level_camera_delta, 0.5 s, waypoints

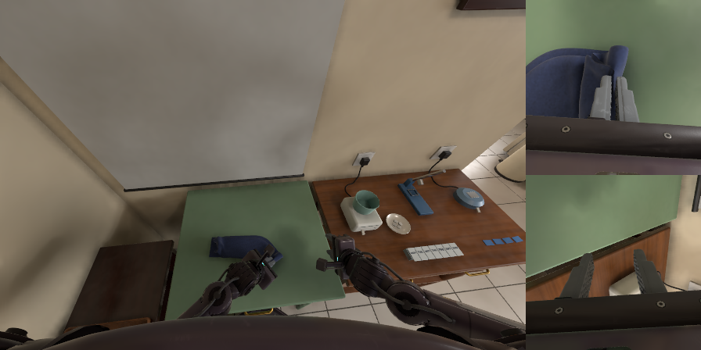R 228 646 236, -7 77 64, -9 -64 76, 45. L 27 736 205, 41 81 43, 64 8 -76, 5. Base. Head 0 50. Camera 1562, 0 76 64, 100 0 0

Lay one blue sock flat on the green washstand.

R500500500 L475477528463496468502 B500500500
